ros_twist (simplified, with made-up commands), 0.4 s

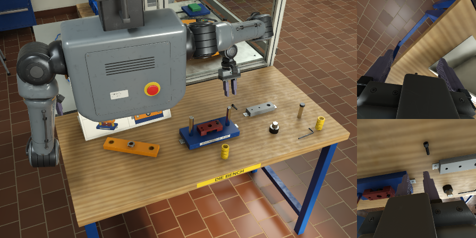R 360 -530 107, -30 -3 -95, 9 -100 0, 29. L 380 300 132, 0 0 -100, 63 -77 0, 94. Base. Camera -938 119 1144, 73 -22 -64, -29 -96 0

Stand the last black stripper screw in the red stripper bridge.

right_twist: {linear: {x: 0.040, y: -0.074, z: -0.114}, angular: {x: -0.01, y: 0.11, z: 0.31}}
right_gripper: {position: 0.029}
left_twist: {linear: {x: 0.000, y: 0.000, z: 0.000}, angular: {x: 0.00, y: 0.00, z: 0.00}}
left_gripper: {position: 0.094}
cmd_vel: {linear: {x: 0.000, y: 0.000}, angular: {z: 0.000}}
